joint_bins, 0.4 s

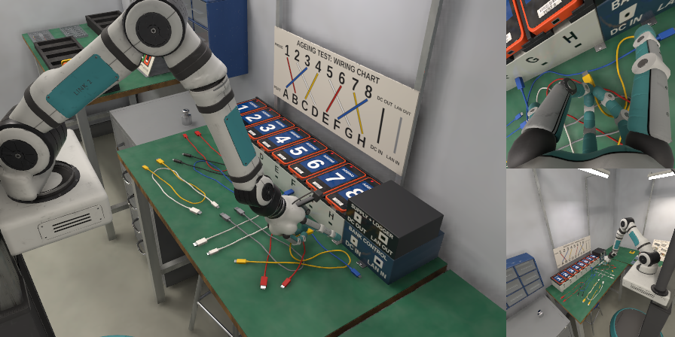R joints 27 45 117 127 23 17, 606 -187 54, 60 5 -80, -78 -20 -60, 2, tips 0 -6 143, 93 -30 144, 8 6 145, -8 6 145, -99 -32 140. Torso joints 737. Base. Camera 53 -894 861, 41 71 -57, 86 -50 -1

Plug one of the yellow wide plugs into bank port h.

127 137 123 154 142 135 0 128 128 128 128 128 128 128 128 128 128 128 128 128 128 128 128 128 128 128
